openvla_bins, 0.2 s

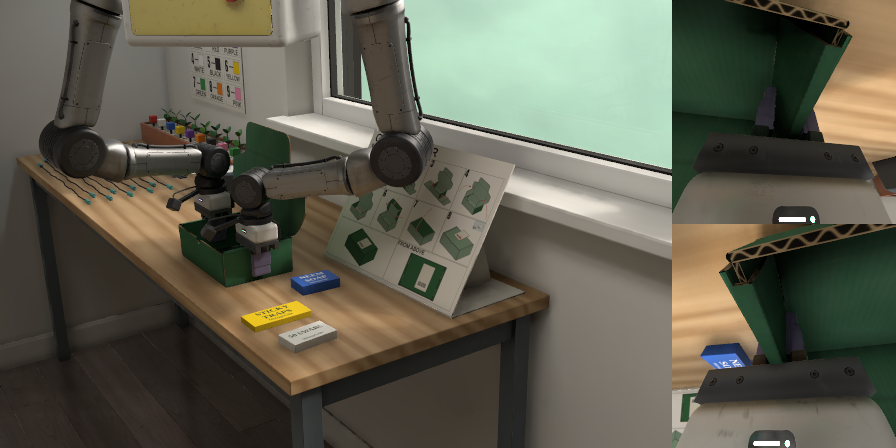R -160 91 1706, 3 95 32, -53 -25 81, 9. L -277 23 1885, 4 95 32, -53 -25 81, 22. Base. Camera 1421, -3 -95 -31

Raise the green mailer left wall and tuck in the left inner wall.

128 128 128 128 128 128 1 129 128 127 128 128 128 31 128 128 128
